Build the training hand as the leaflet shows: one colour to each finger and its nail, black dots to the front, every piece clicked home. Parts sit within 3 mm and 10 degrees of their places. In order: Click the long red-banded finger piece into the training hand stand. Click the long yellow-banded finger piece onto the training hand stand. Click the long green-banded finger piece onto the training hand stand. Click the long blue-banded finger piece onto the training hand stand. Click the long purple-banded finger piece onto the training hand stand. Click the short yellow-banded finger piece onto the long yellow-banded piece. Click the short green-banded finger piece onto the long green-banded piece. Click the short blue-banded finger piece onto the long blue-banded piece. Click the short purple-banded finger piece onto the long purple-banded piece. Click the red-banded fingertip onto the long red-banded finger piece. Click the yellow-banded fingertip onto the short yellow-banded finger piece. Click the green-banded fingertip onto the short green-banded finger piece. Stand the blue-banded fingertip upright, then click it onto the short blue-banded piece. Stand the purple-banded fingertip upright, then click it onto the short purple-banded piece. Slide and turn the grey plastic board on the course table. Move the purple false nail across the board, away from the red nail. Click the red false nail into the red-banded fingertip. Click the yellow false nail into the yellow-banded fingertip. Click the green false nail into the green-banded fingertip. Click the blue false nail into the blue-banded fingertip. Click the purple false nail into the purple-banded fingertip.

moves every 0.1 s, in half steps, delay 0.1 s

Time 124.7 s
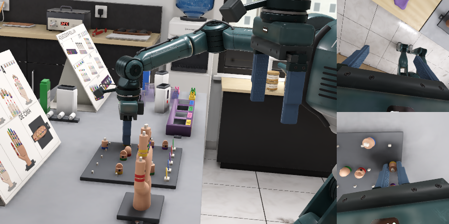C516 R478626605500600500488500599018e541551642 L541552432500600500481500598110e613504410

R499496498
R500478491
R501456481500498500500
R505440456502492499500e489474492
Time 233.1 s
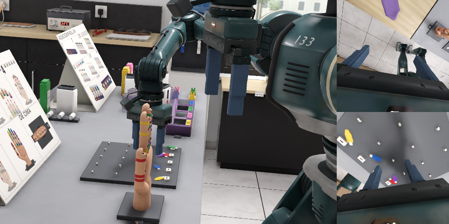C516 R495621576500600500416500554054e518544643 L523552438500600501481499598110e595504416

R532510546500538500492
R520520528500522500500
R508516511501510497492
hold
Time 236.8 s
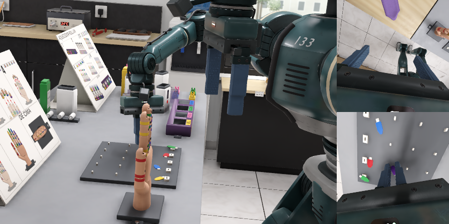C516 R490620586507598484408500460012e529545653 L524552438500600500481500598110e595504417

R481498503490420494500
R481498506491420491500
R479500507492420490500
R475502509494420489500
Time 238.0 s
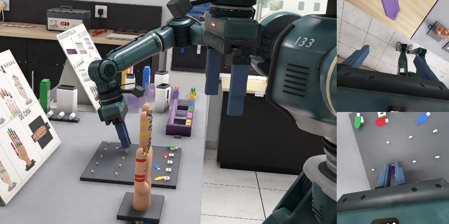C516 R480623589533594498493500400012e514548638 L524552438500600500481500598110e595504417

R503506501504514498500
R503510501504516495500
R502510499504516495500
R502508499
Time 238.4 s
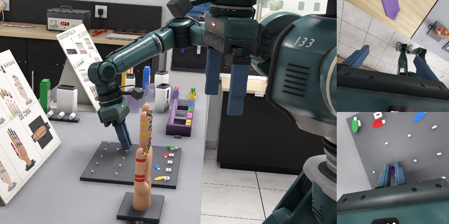C516 R480625589535594497483503401012e514549638 L524552438500600500481500598110e595504417

R500508500
hold
R500502500
hold
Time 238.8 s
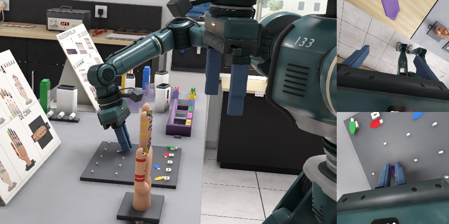C516 R480626589536593496481504402012e514550638 L524552438500600500481500598110e595504417

hold
R500500500500500500512
hold
hold
hold
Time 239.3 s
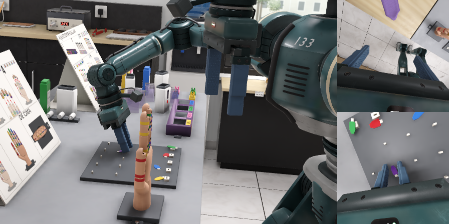C516 R480626589536593496481504402024e514550638 L524552438500600500481500598110e595504417

R503488501500502500500
R509468500501506502500
R521460500501520506500
R534468500504542511500
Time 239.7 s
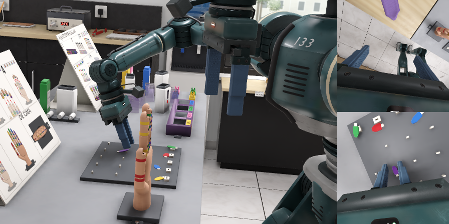C516 R482622589534594495477504403024e515548639 L523552438500600500481500598110e595504417

R541480500506558515500e550480554
R541488500507564517500
R539494501509566516500
R536498503510564515500
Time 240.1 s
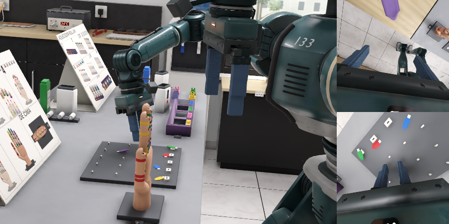C516 R490618589519597488439502421024e525545650 L524552438500600501481500598110e595504417

R536500503514564513500
R537502505515564510500
R540506506516564507500
R545512507517566506500e511498508
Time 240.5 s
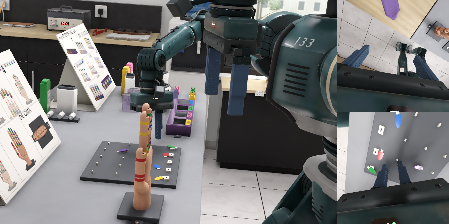C516 R498618590505600491409501458024e533545656 L524552438500600501481500598110e595504417

R543520508515554506500
R534526504511536503500
R522524502505518502500
R510514501502506499500
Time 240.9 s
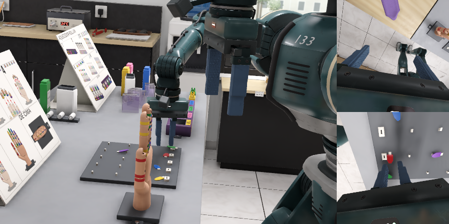C516 R506623591499600500400499491024e534546658 L524552438500600500481500598110e595504417

hold
hold
hold
R498512501500498500500
R498522501500496500500
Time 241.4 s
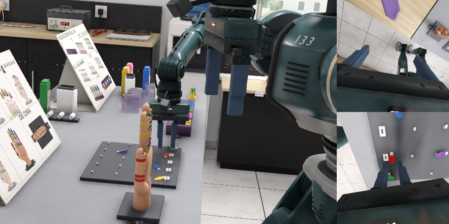C516 R507624591500600500400500492024e534546658 L524552438500600500481500598110e595504417

R499524503500496500500
R500520500
hold
R500504500
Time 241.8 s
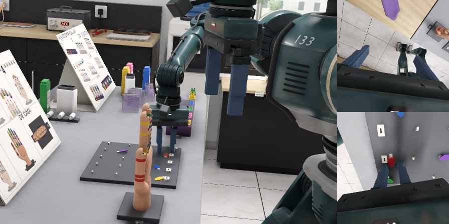C516 R506628592500600500401500489024e533547657 L524552438500600500481500598110e595504417

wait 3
R500502500
hold
hold
R500502500500500500497
hold
R501502502500500500497
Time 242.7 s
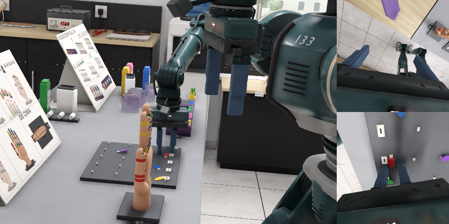C516 R506628591500600500401500489022e533548657 L524552438500600500481500598110e595504417

hold
R501502502502500499497
hold
R500502500500500500497
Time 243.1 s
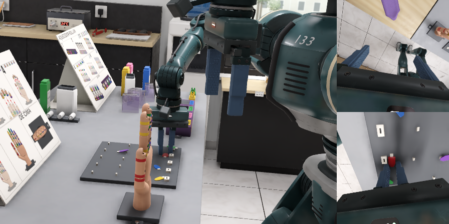C516 R506628592499600500401499489017e533548657 L524552438500600500481500598110e595504417

hold
R502502499499500498497
R503502501501500497497
R497490499502504499497
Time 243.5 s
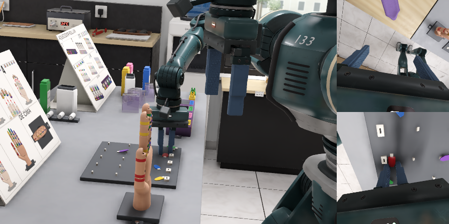C516 R506628592499600500401499489016e534548657 L524552438500600500481500598110e595504417

R490472494503512501500
R475462488504528500497
R464466481508552498500e464482472
R459476479511568499497e455482463
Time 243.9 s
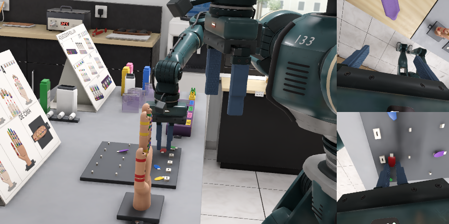C516 R504624590500600502400500500016e532546656 L524552438500600500481500598110e595504417

R460484481512572498500e456488462
R465488483511572496500e458490461
R468494483511572494500e464496463
R467496482511572494500e467492465
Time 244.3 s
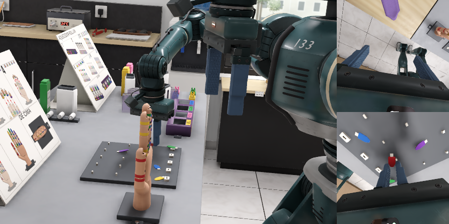C516 R496620586505600509413500549016e523543647 L524552438500600500481500598110e595505417

R467496482508572493500
R469494481507572492500
R468500479506572490500
R461502476504572491500
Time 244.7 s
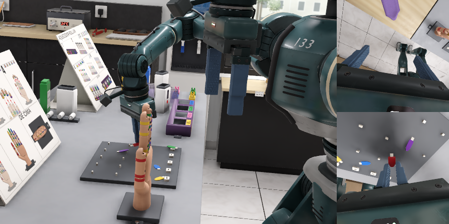C516 R489619582516598509451500587016e516543640 L524552438500600500481500598110e595504417

R458506473501574490500
R461514476501560493500e478510469
R472526481502538495500e483510473
R483526489501518497500
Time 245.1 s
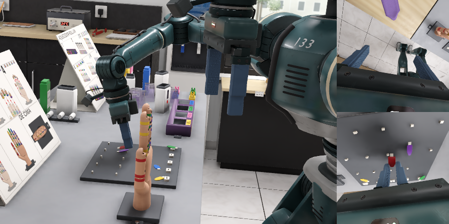C516 R481620577526597500499500600016e511545633 L523552438500600500481500598110e595504417

R493514495500506500497
hold
hold
hold
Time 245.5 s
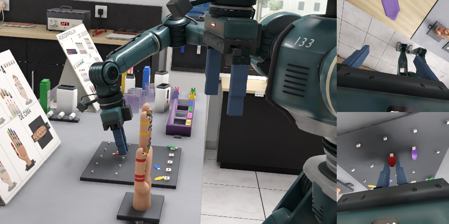C516 R479623575527596498508500600016e510547631 L524552438500600500481500598110e595504417

hold
hold
R501502502497494499500
R503504501496486500500
R503506501493482499500
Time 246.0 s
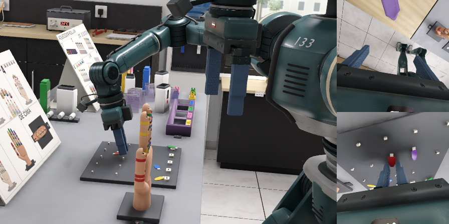C516 R479623575527596498504501600016e510547631 L524552438500600500481500598110e595504417

R502506499495482498500
R501506502496482500500
R501506502496482500500
R501508502
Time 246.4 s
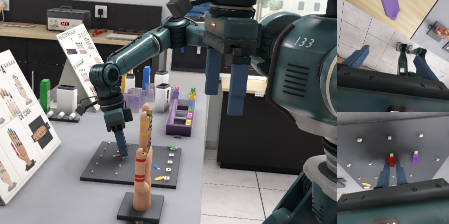C516 R479625575527596498491505599016e510548631 L523552438500600500481500598110e595504417

R500508500
hold
R500502500
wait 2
R500500500500500500509
